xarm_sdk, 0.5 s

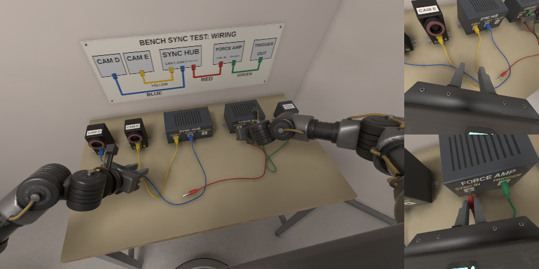R 636 -305 50, 65 0 -76, 0 -100 0, 12. L 479 123 148, 58 -41 -71, -58 -82 0, 32. Base. Camera 123 -15 726, 62 -13 -78, -20 -98 0
right.set_servo_cartesian([635.7, -304.9, 50.4, 179.9, -40.4, 0.1])
right.set_gripper_position(96)
left.set_servo_cartesian([479.3, 122.8, 148.3, -179.7, -45.0, -35.4])
left.set_gripper_position(245)
base.move(0.0, 0.0, 0.0)

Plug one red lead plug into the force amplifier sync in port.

right.set_servo_cartesian([651.8, -304.7, 49.9, 179.9, -40.5, 0.0])
right.set_gripper_position(0)
left.set_servo_cartesian([480.3, 122.7, 147.8, -179.8, -45.0, -35.4])
base.move(0.1, 0.0, 0.0)
